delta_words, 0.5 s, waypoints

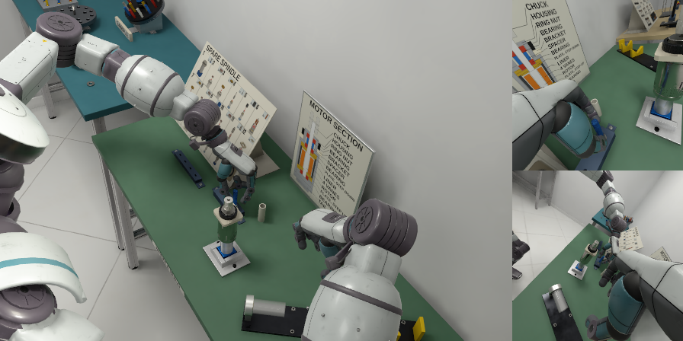R 179 860 612, -1 100 0, -50 -1 86, 41, tips 22 15 146, 22 100 148, 9 54 93. L 12 1071 971, -4 96 -28, -99 0 14, 15, tips 21 -33 153, 23 -82 155, 9 -54 93. Base. Camera 1143, 5 70 71, 100 -7 0

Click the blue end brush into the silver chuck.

R right 0t500500500i500500500m500500500 L left 1 down 23 away 1 tipaway 0t500499500i500500500m500500501 B500500500
